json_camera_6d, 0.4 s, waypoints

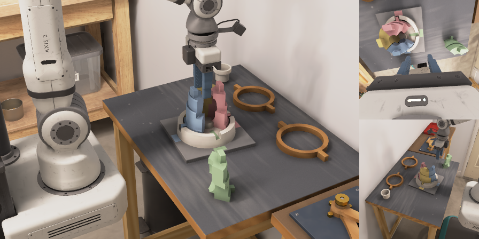R 55 -76 1270, 2 83 56, 33 52 -79, 44. Camera 832, -1 -84 -55
{"arm": {"position": [0.055, -0.076, 1.270], "rotation": [0.942, -0.199, 0.269, 0.334, 0.519, -0.787], "gripper": 0.044}}

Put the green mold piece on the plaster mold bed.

{"arm": {"position": [0.094, 0.052, 1.164], "rotation": [0.967, -0.153, 0.203, 0.254, 0.528, -0.811], "gripper": 0.044}}
